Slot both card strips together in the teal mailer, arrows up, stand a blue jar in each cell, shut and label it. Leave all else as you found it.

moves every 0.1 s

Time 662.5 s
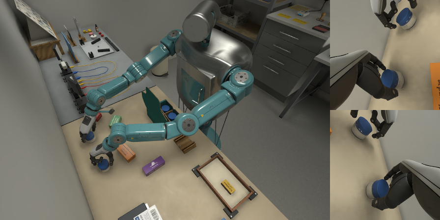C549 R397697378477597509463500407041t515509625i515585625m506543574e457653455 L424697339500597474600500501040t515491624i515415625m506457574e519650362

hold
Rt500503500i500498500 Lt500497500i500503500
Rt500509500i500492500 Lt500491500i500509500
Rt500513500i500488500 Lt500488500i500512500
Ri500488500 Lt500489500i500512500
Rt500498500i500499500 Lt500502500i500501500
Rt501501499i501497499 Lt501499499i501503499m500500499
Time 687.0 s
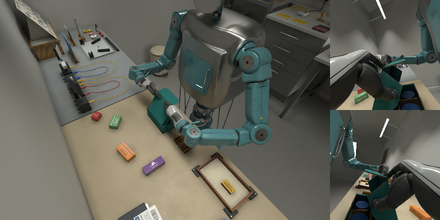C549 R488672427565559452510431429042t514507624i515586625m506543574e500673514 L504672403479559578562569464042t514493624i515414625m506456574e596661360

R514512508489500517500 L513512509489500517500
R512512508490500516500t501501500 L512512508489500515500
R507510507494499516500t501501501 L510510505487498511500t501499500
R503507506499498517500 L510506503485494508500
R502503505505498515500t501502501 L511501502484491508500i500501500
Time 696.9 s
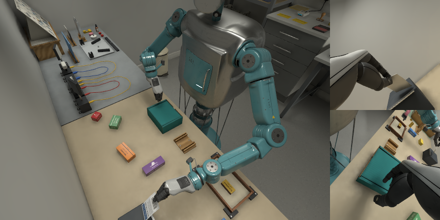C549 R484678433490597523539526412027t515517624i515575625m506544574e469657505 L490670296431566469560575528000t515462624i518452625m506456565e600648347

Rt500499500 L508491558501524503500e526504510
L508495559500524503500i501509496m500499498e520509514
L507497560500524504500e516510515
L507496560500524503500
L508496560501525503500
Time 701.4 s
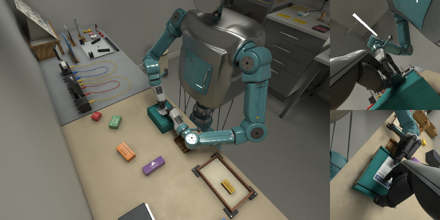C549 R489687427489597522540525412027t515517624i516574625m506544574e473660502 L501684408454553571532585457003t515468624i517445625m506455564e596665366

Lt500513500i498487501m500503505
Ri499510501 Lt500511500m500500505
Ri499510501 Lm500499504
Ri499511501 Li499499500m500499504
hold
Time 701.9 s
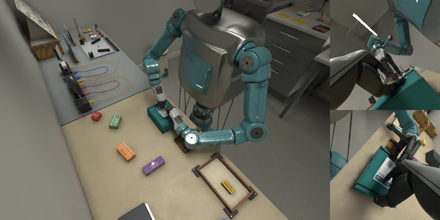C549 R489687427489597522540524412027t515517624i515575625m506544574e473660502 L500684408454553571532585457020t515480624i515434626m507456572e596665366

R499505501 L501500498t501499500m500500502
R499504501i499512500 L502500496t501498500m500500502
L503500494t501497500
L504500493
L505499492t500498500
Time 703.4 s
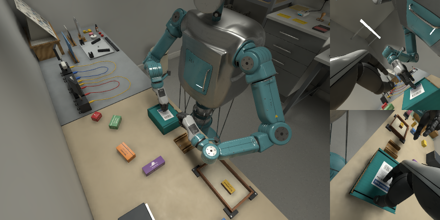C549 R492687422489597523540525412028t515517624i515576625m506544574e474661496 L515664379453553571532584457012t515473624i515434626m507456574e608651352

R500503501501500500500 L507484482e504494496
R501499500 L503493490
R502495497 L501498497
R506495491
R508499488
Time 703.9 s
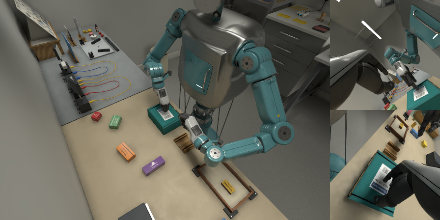C549 R494686420489597524540526412028t515517624i515577625m506544574e474661493 L516661376454553571532585457012t515473624i515434626m507456574e609649351

R506505491
R503508496
R501506499
R500503501
R501499499i500503500
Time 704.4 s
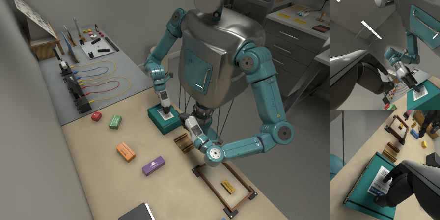C549 R495687418489597523540526412027t515517624i515575625m506544574e476661491 L516661376454553571532585457012t515473624i515434626m507456574e609649351

R503494497
R506495491
R508500488e500497487
R506505491e497496493
R503507496e495496499
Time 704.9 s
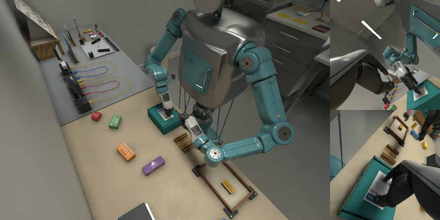C549 R498687413489596524540526412028t515517624i515577625m506544574e475660486 L516661376454553571532585457012t515473624i515434626m507456574e609649351

R501506499i500499500
R500502501i500501501
R498491504
R494479508i500503501
R484472518i500501500
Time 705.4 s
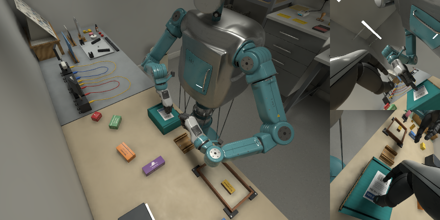C549 R497681415489597523540526412029t515517624i515577626m506544574e473658486 L516661376454553571532585457012t515473624i515434626m507456574e609649351

R474472530
R466473539i500499500e472481536
R462474543e470475543
R462474544e475475545
R464475542e478470546
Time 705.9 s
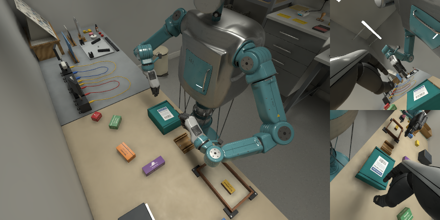C549 R478667436489597523540526412028t515517624i515577626m506544574e460648505 L516661376454553571532585458012t515473624i515434626m507456574e609649351

R471479534e484472539
R479485524e491480527
R489493512
hold
hold
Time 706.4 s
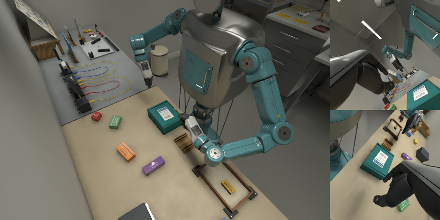C549 R471662445489597524540526412028t515517624i515577626m506544574e456640517 L516661376454553571532585457012t515473624i515434626m507456574e609649351

hold
hold
hold
hold
hold
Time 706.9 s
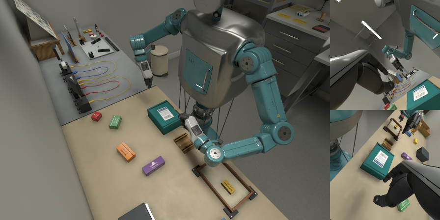C549 R471662445489596524540526412028t515517624i515577626m506544574e456640517 L516661376454553571532585457012t515473624i515434626m507456574e609649351

hold
hold
hold
hold
hold
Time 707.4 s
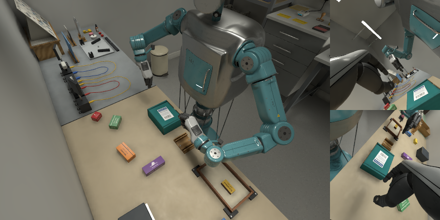C549 R471662445489596524540526412028t515517624i515577626m506544574e456640517 L516661376454553571532585457012t515473624i515434626m507456574e609649351

done
